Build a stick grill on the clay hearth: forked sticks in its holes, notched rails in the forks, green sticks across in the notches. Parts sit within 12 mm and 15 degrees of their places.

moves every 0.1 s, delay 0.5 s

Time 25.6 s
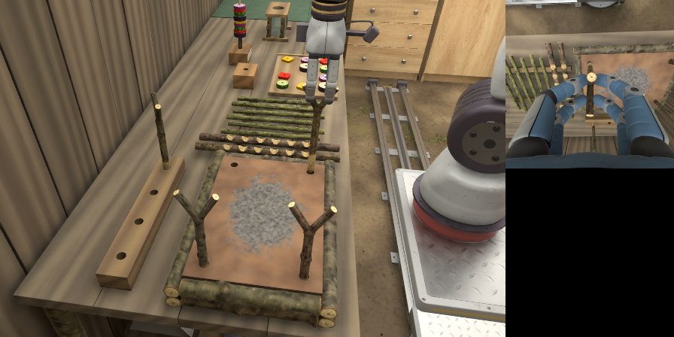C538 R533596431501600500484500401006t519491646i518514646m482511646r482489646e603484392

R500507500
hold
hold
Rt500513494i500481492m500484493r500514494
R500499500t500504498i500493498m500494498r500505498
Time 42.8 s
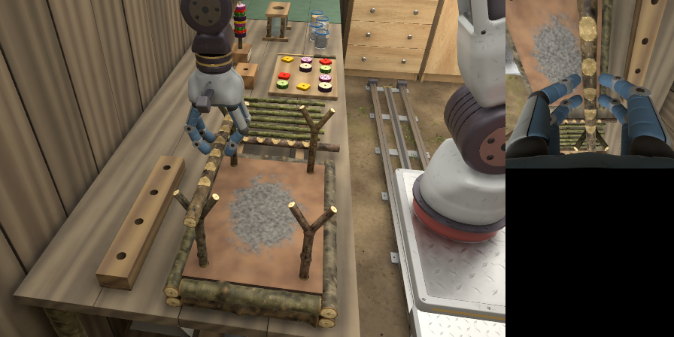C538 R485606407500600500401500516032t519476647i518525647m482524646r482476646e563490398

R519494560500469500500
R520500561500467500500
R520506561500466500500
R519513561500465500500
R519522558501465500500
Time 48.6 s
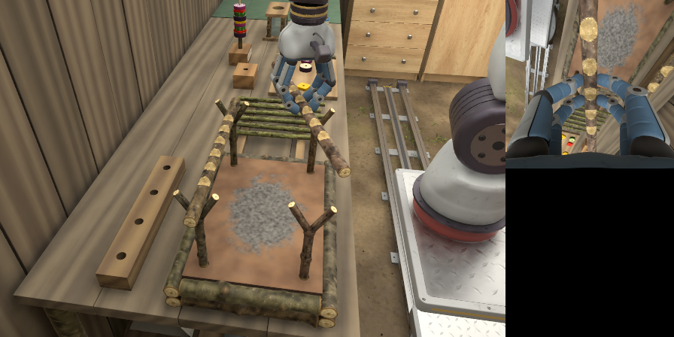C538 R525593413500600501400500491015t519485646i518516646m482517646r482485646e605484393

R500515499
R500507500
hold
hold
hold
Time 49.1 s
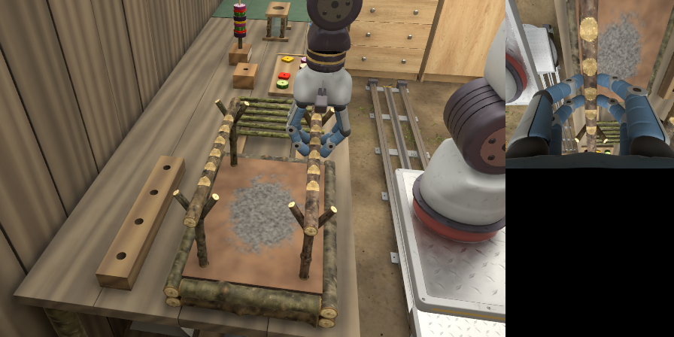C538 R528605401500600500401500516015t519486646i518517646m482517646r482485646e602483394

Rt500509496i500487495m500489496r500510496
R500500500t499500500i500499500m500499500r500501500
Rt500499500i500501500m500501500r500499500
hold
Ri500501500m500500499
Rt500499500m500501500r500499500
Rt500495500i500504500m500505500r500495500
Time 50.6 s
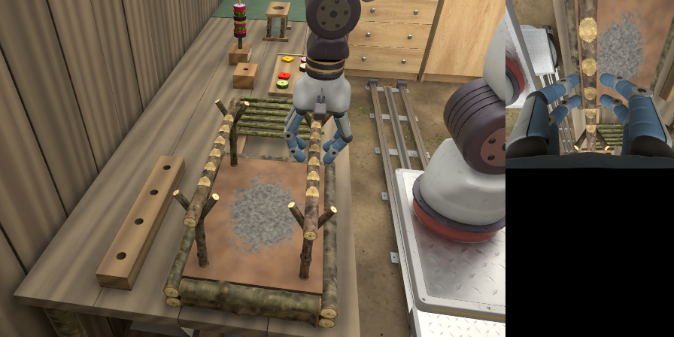C538 R528604400500600500401500516031t519477646i518524647m482525646r482477646e603484393

R491503569501460500500
R490508570501459500500
R490512569501459500500
R490519568501459500500
R490524566501459500500
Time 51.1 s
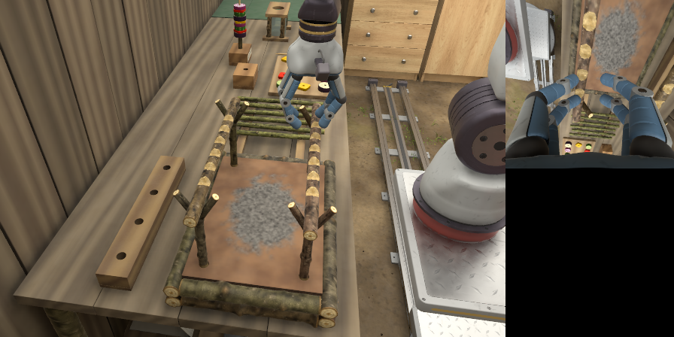C538 R525597421499600499401499484031t519477647i518524647m482524647r482477646e599483394

R491532562501459500500
R492540556501460501500
R493550547501469501500
R494558538501479500500
R496561525501489500500
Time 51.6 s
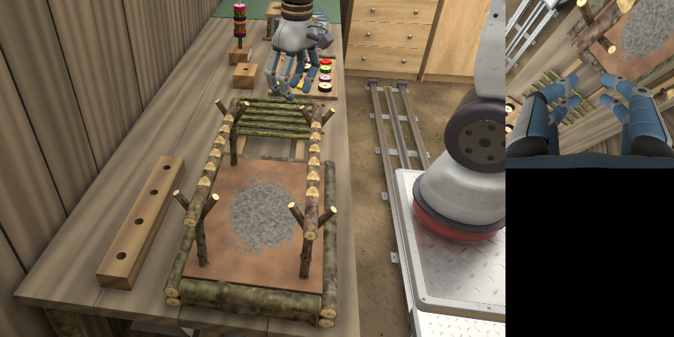C538 R520602456500600499436499423031t519477647i518524647m482523647r482477646e580487410

R497558514
R499546506
R499533502
R500517500
hold
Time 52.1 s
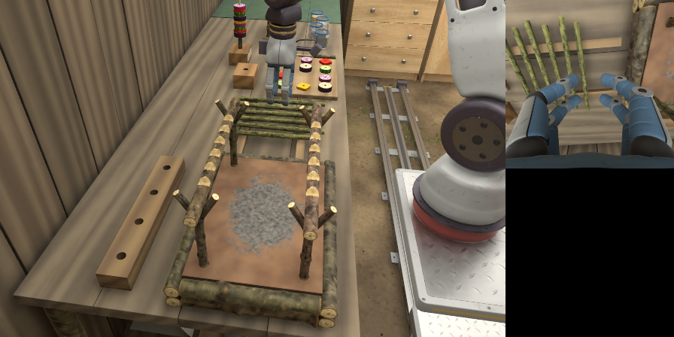C538 R517626481500600499484499401031t519477647i518524647m482523647r482477646e562499434

hold
hold
hold
hold
hold
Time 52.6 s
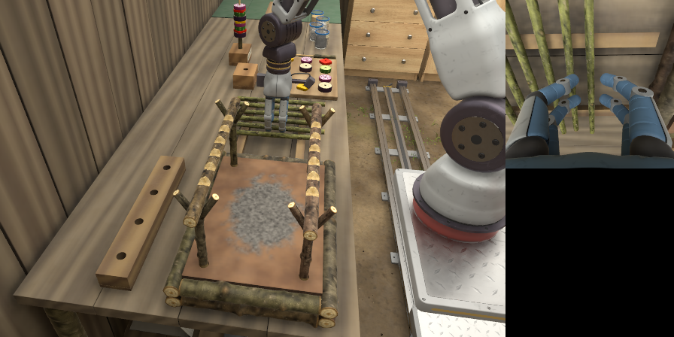C538 R517643483500600500486500401031t519477647i518524647m482523647r482477646e556505441

R499507499t500503500i500496500m500496500r500503500
R499514498t500505500i500495500m500494500r500504500
R500519498t500505500i500495500m500494500r500504500
R501518499t500505500i500495500m500494500r500504500
R500512500t500505500i500495500m500494500r500504500
R500505500t500505500i500495500m500494500r500504500
Rt500505500i500495500m500494500r500504500
Rt500499500i500495500m500499499r500504500
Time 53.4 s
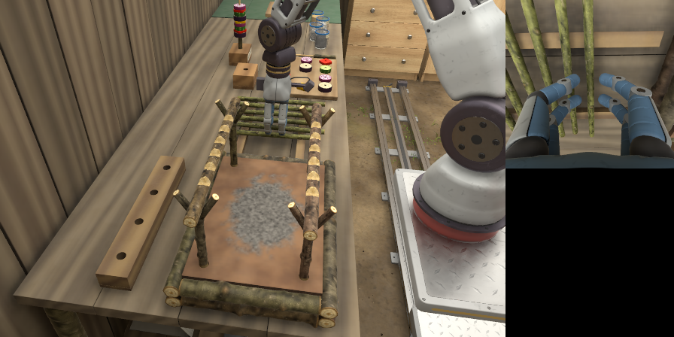C538 R516647483500600500485500401024t519480646i518520647m482519647r482480646e554508443

Rt500499500i500499500r500505500
Rt500505498i500495498m500492497r500505498
Rt500512496i500486494m500483494r500513494
Rt500517493i500478489m500476489r500521490
Rt500516493i500476488m500475488r500523489
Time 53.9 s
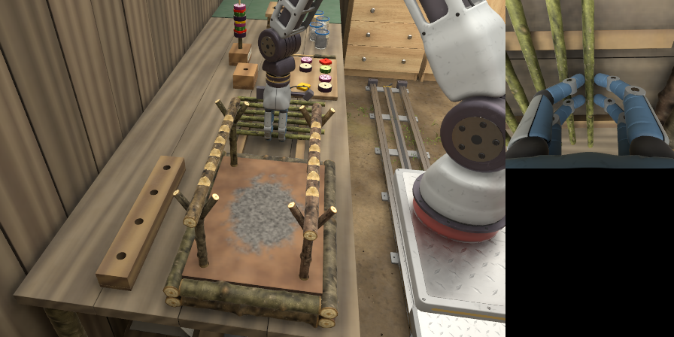C538 R517651483500600500485500401011t519486647i518514647m482513648r482485647e552509444

R500498500m500476488
R500488500i500477489
R500476500
R499459498
R499446495
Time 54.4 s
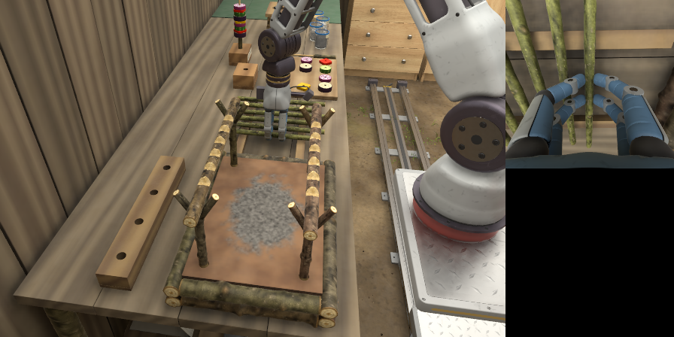C538 R517651482500600500485500401008t519488646i518512646m482511647r482486646e552509445

R499437487
R498436480
R497439470
R496444462
R495451453
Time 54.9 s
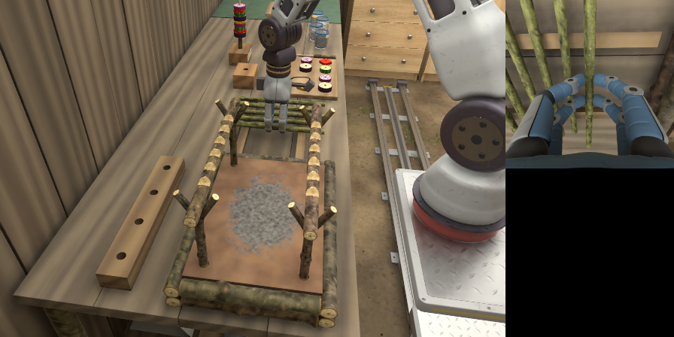C538 R516639482500600500485500401008t519488646i518512646m482511647r482486646e559501437

R494458447
R494467441
R494474437
R493481434
R493486433500501500500
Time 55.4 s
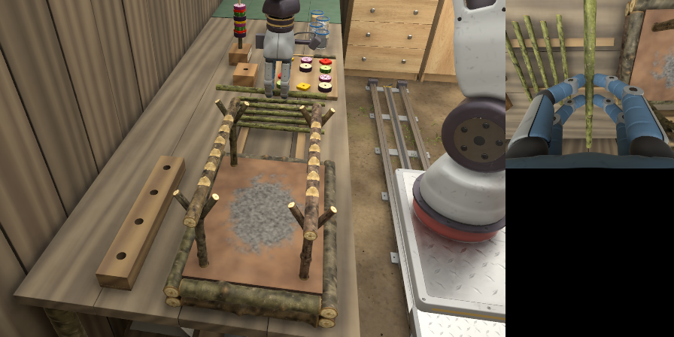C538 R515608468500600500485500401008t519488646i518512646m482511647r482486646e574489415

R493491432
R493494431
R492498431
R492501431
R492504431
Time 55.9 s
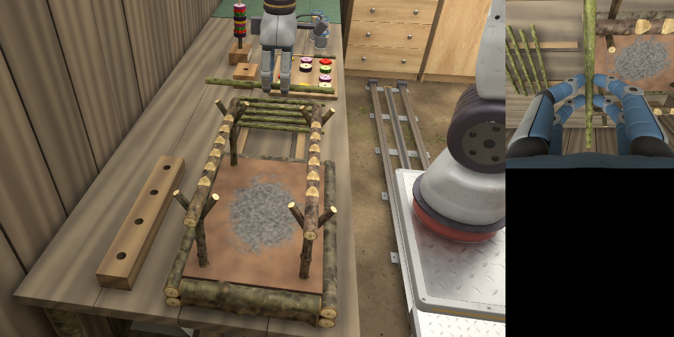C538 R512594437500600501485501401008t519488646i518512646m482511647r482486646e587484399

R493506431
R493511435
R493516443
R495521461
R497524478
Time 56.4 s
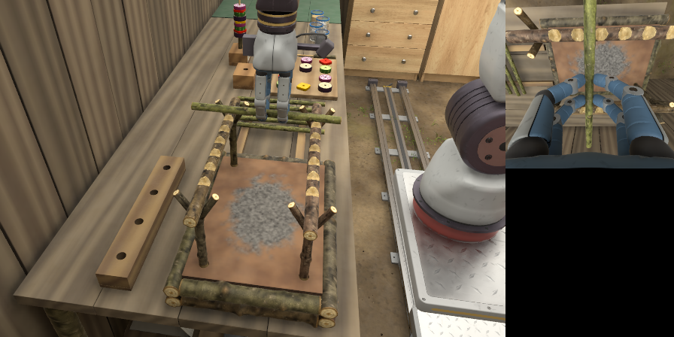C538 R508592402500600501484501401008t519488646i518512646m482511647r482486646e591484394

R498522491
R499516497
R500508500
hold
hold
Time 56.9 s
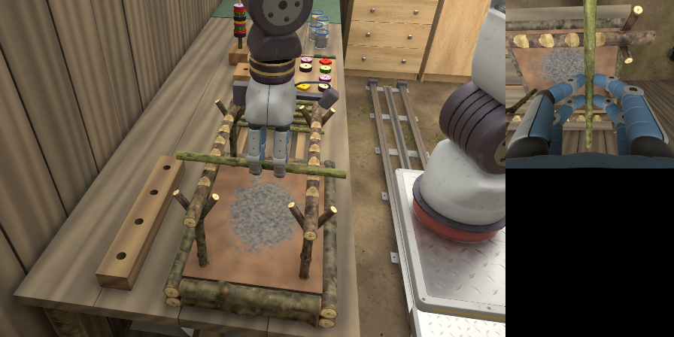C538 R506599375500600501485501401008t519488646i518512646m482511647r482486646e583485390

Rt500512495i500483493m500481492r500517493
R500499500t500504499i500494498m500493498r500506498
Rt500499500i500501500m500501500r500499500
hold
Rt500500499
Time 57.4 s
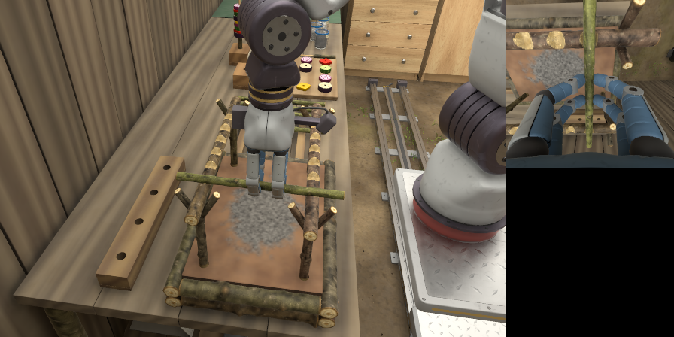C538 R505604374500600500485500401008t519488646i518512646m482511647r482486646e580485390

Rt500499500i500500499m500500499r500500499
Rt500497500i500502500m500502500r500497500
R500499500t500493500i500507500m500509500r500493500
R500491500t500492500i500509500m500511500r500491500
R500484502m500508500r500494500
R501483511r500498500
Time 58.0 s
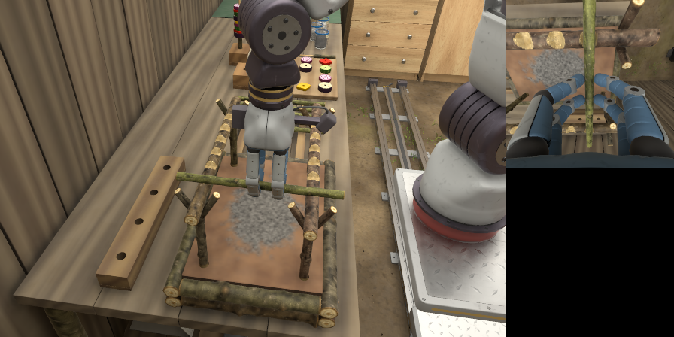C538 R505604374500600500485500401013t519485647i518514647m482513647r482484646e580485390

R503488524
R505493540
R507498552500501499500
R508501561
R509501564
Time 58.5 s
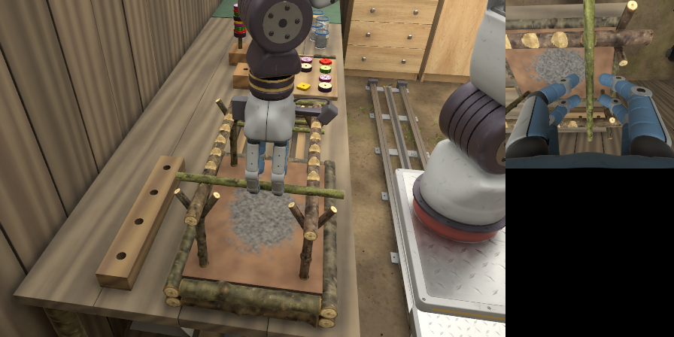C538 R506599375500600500484500401030t519477647i518523646m482523647r482476646e584485391

R509503565
R509504565
R508506566501500500500
R508507566
R508509565501501500500
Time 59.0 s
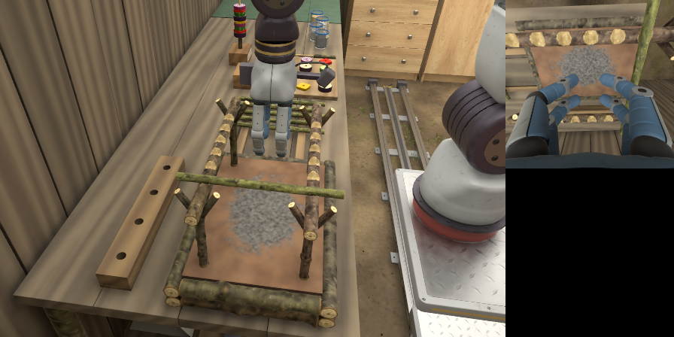C538 R509597401500600499484499401031t519477647i518523646m482524647r482477646e589484395

R508510565
R508513565
R508516564
R508520563
R507524562
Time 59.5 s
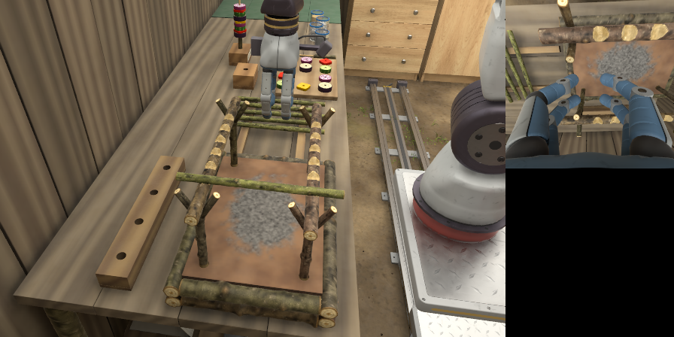C538 R514600434500600499483499401031t519477647i518523646m482524647r482477646e584485401

R507529559
R506535556501501500500
R506543549
R505550541
R503552529
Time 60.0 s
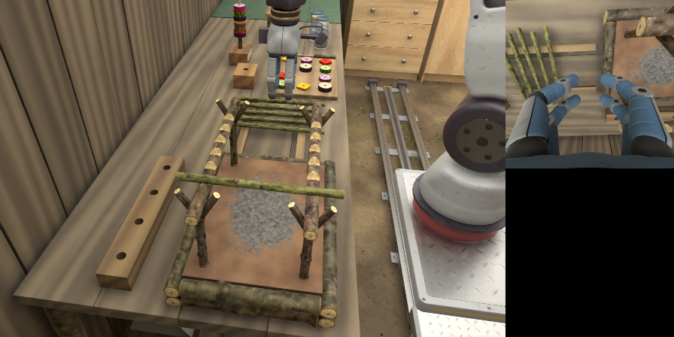C538 R518609467500600499483499402031t519477647i518523646m482524647r482477646e574489417

R501551518
R501541508
R501529502
R500514500
hold
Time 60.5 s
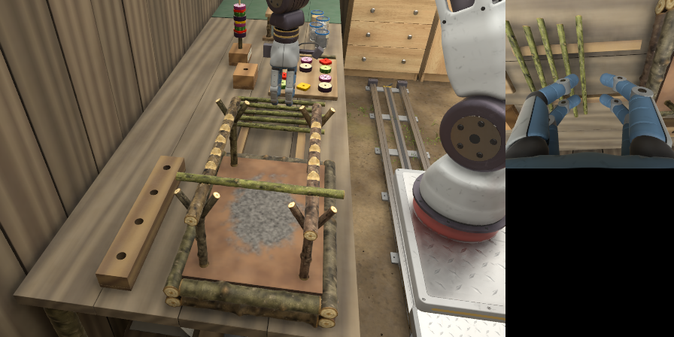C538 R521630490500600499482499402031t519477647i518523646m482524647r482477646e563501438

hold
hold
hold
hold
hold
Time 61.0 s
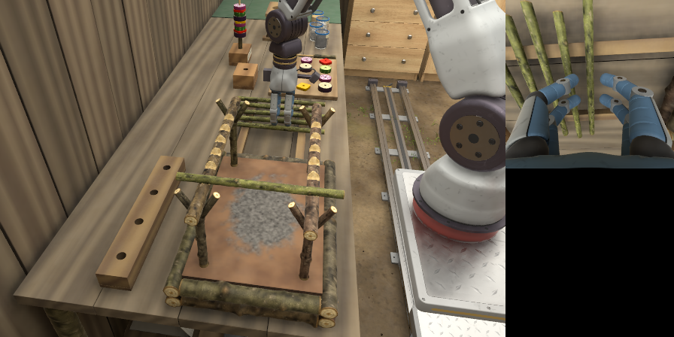C538 R521643492500600500482500402031t519477647i518523646m482524647r482477646e558507446

R500507499t500504500i500497500m500496500r500503500
R500514499t500506500i500495500m500494500r500505500
R500519499
R500518500t500506500i500495500m500494500r500505500
R500513500t500506500i500495500m500494500r500505500
Rt500506500i500495500m500494500r500505500
Rt500506500i500495500m500494500r500504500
Rt500500499i500495500m500499499r500505500
Rt500502499i500499500m500497499r500501500
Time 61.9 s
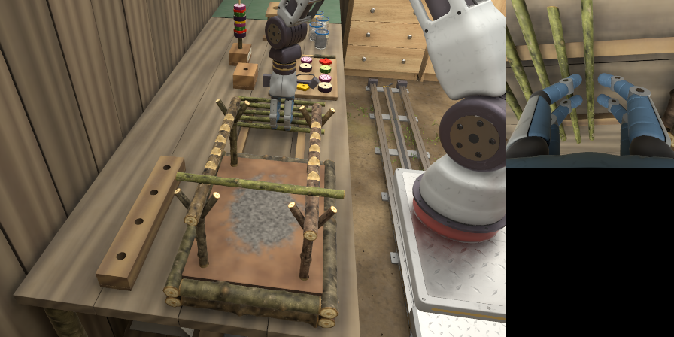C538 R521649491500600500482500402020t519482647i518519646m482518647r482481646e555510448

Rt500508496i500491496m500489495r500508496
Rt500515494i500483492m500480491r500517492
Rt500518492i500477488m500475488r500523489
hold
R500498500i500477489
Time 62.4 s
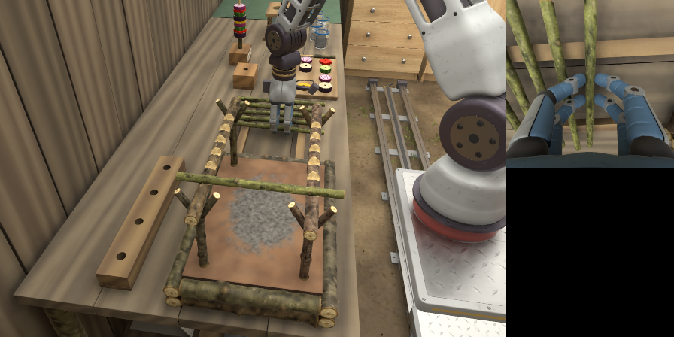C538 R521651491500600500482500402011t519487647i518514647m482514647r482486647e555511449

R500489500m500477489
R500476499
R500459497
R499447493
R498440486500499500500
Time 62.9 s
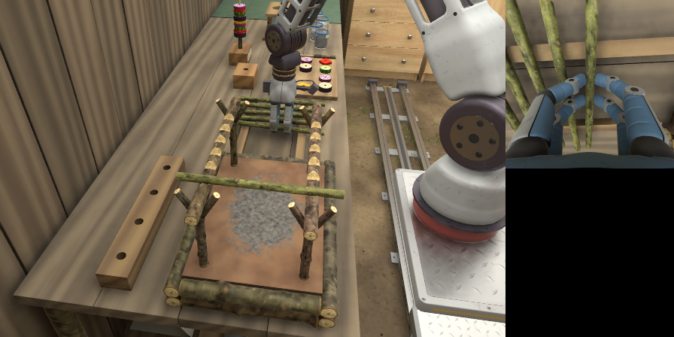C538 R521651491500600500482500402008t519489646i518513646m482512646r482487646e555511449

R497439478
R496441468
R495447460
R494454451
R493461446
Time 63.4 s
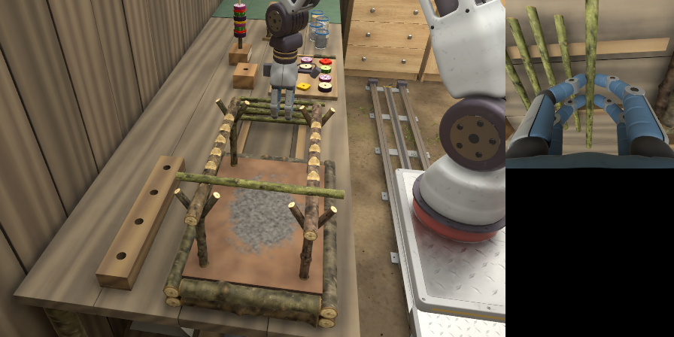C538 R521633489500600500482500402008t519489646i518513646m482512646r482487646e563500437

R492468441
R491474439
R491479436499499500500
R492484434
R491488433
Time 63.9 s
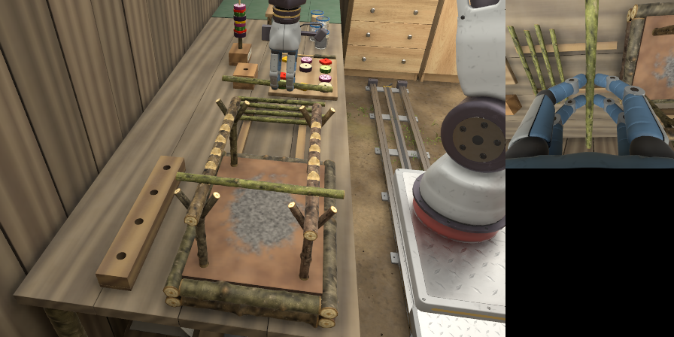C538 R518606470500600501483501402008t519489646i518513646m482512646r482487646e576488414

R491491433
R491494433
R491497432
R491500432
R491503433
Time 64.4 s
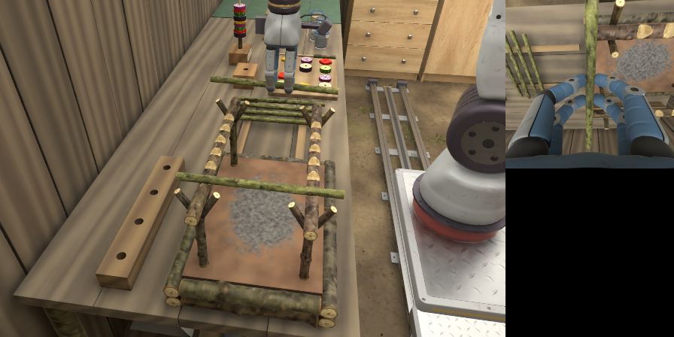C538 R514594438500600501483501401008t519489646i518513646m482512646r482487646e588484399

R491509438
R492516445499499500500
R495523463
R497527480
R498523493
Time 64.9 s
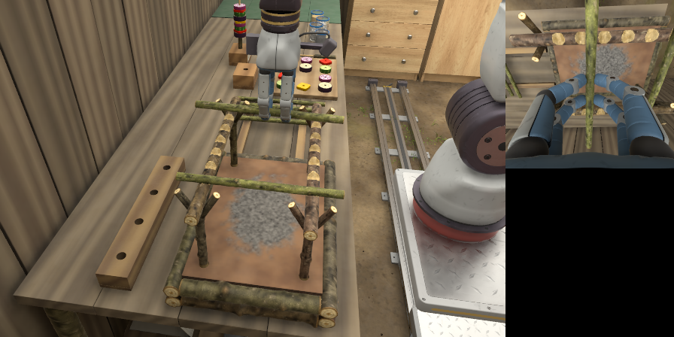C538 R510592404500600501483501401008t519489646i518513646m482512646r482487646e592484394

R499516498
R500507500
hold
hold
hold
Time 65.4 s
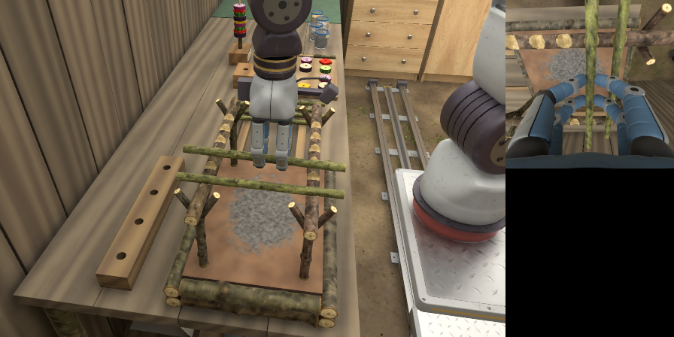C538 R507601384500600500484500401008t519489646i518513646m482512646r482487646e584485392

Rt500508497i500488495m500488495r500511495
Rt500501500i500499500m500499500r500501500
Rt500499500i500501500m500501500r500499500
hold
Rt500500499i500500499m500500499r500500499
R500500500t500499500i500501500m500501500r500499500
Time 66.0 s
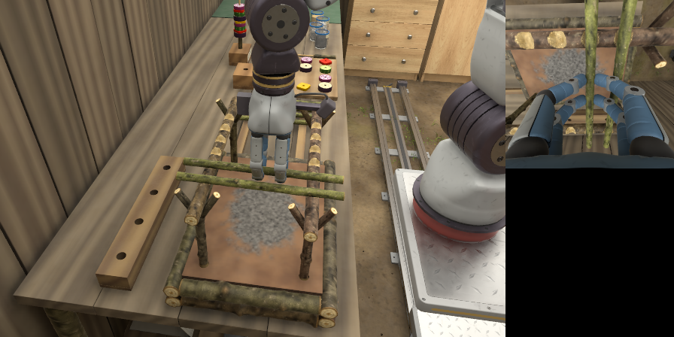C538 R507604384500600500484500401008t519489646i518513646m482512646r482488646e583485392

Rt500495500i500505500m500505500r500495500
R500498500t500490500i500509500m500509500r500491500
R500491500t500491500
R500484502i500504500
R501483511
R502488524
R504494540
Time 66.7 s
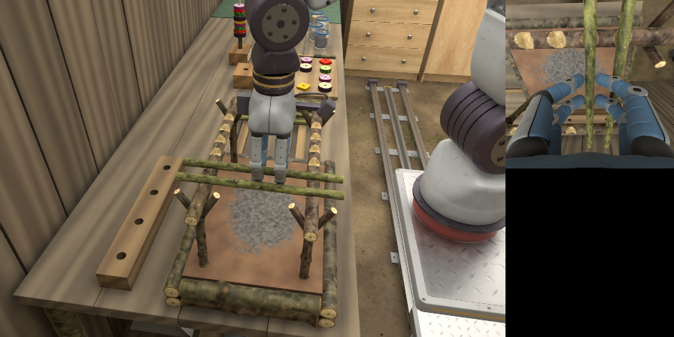C538 R507604384500600500484500401022t519482647i518520646m482518647r482481646e583485392

R506497552
R507500561
R507502564
R507503566
R507504566
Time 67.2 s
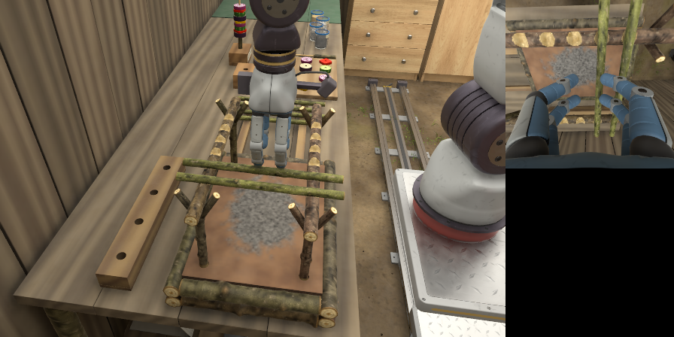C538 R508597392500600500484500401031t519476647i518524646m482523647r482476646e588484394

R506506566
R506507565
R507509565
R507510565
R506514565
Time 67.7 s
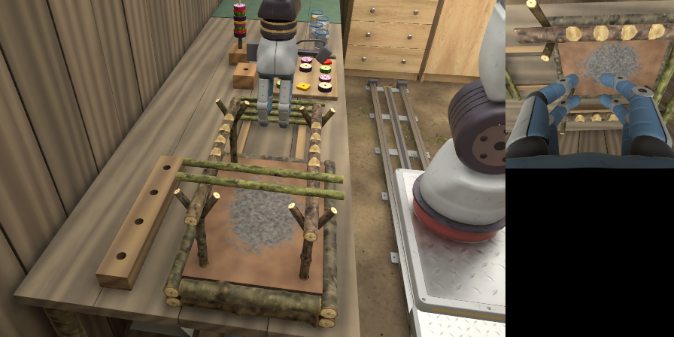C538 R511598425500600499484499401031t519476647i518524646m482523647r482476646e587484398

R506516564
R506520563
R506523562
R505530559
R505535555
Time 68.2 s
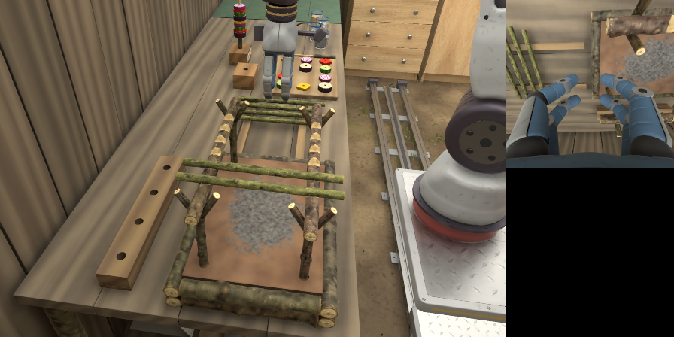C538 R515603457500600499484499401031t519476647i518524646m482523647r482476646e578487411

R505543549
R504549541
R503552528
R502550517
R501540508
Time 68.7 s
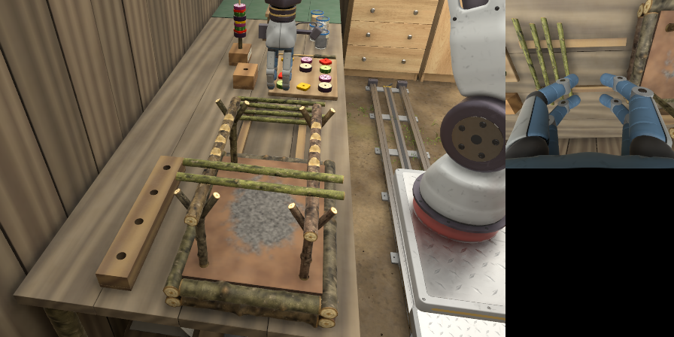C538 R518616488500600499484499401031t519476647i518524646m482523647r482476646e567496431

R499529502
R499514500
hold
R500500500
hold
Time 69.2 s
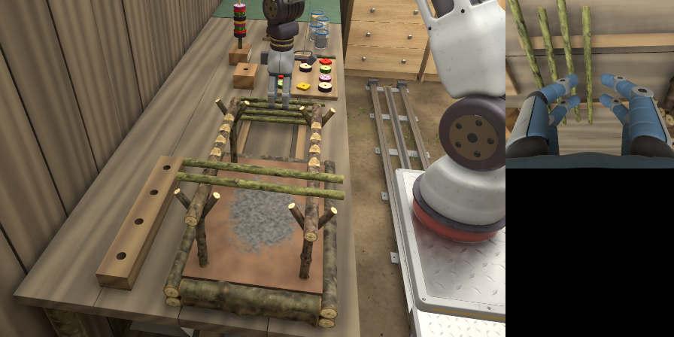C538 R520640502500600500484500401031t519476647i518524646m482523647r482476646e559509449

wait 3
R501506499t500504500i500497500m500496500r500502501
R501513499t500506500i500495500m500495500r500504501
R501519499m500495500r500504500
R500519500t500506500i500495500m500495500r500506500
R500513500t500506500i500495500m500495500r500506500
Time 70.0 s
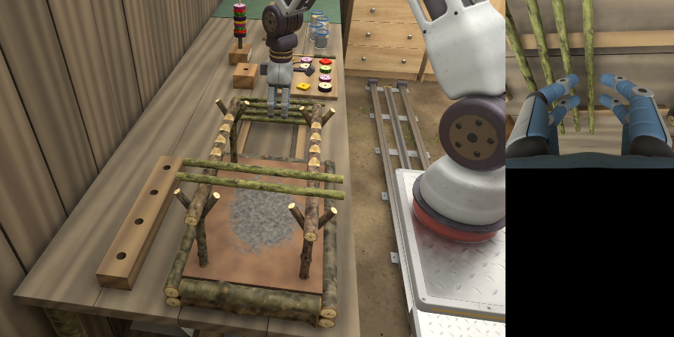C538 R520643502500600500484500401031t519476647i518524646m482523647r482476646e557511451

Rt500506500i500495500m500495500r500505500
Rt500506500i500495500m500495500r500505500
Rt500501500i500495500m500499500r500506500
Ri500500499r500506500
Rt500505498i500496498m500494498r500504498
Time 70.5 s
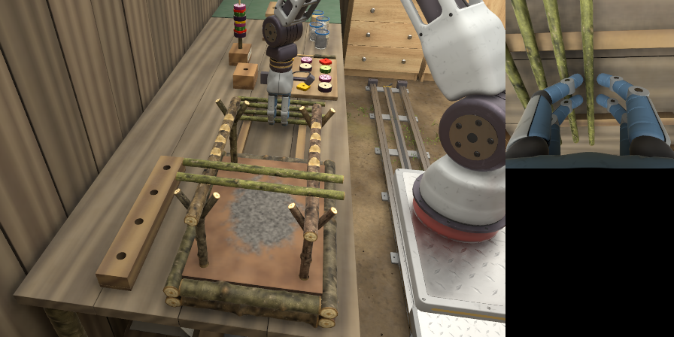C538 R520651501500600500484500401016t519485647i518517647m482516647r482483647e555514454

Rt500512495i500487494m500485494r500512494
Rt500517493i500478491m500477490r500519490
Rt500517492i500475489m500475488r500522489
R500498500r500522489
R500489500
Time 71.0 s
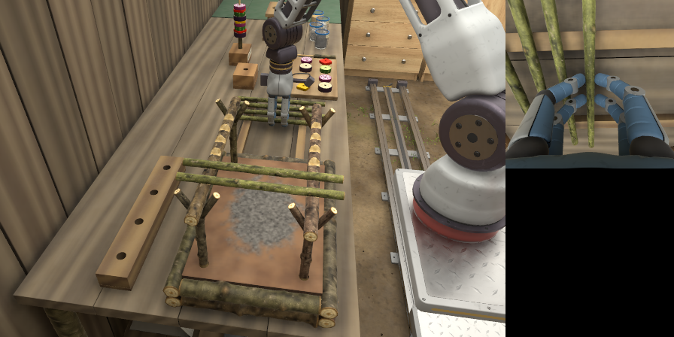C538 R520651501500600500484500401011t519488647i518515647m482515647r482488647e555514454

R500477499
R500460497
R499448493
R498440486
R497440477
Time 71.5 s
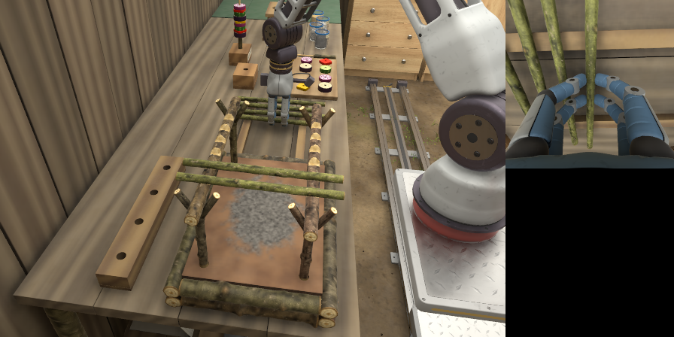C538 R520650501500600500484500401008t519490647i518514646m482513647r482488646e555514453

R497443467
R496449458
R495456450
R494463445
R494470441
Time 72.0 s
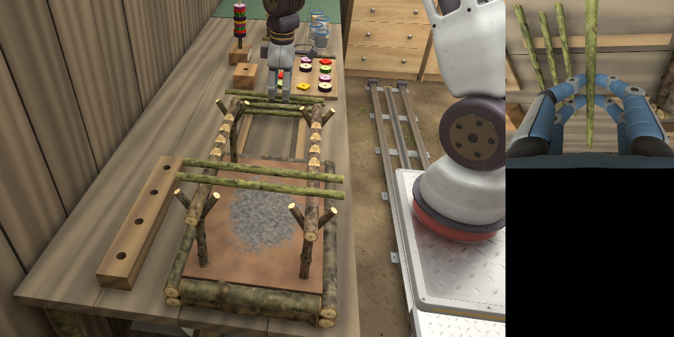C538 R519624496500600501484501401008t519490647i518514646m482513647r482488646e564500439

R494475438
R494481436
R493485435
R493489434
R493491434
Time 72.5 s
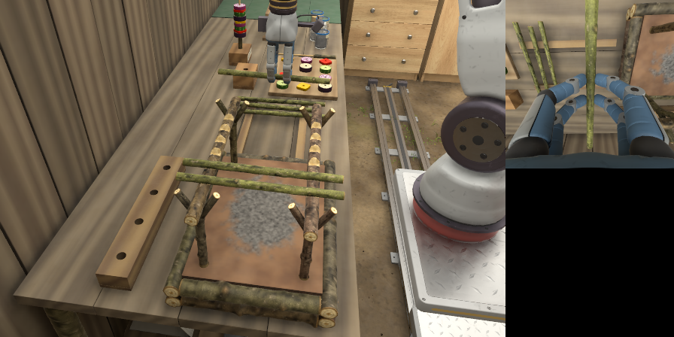C538 R516603470500600501484501401008t519490647i518514646m482513647r482488646e575489416

R493494433
R493497433
R493500433
R493502434
R493506438
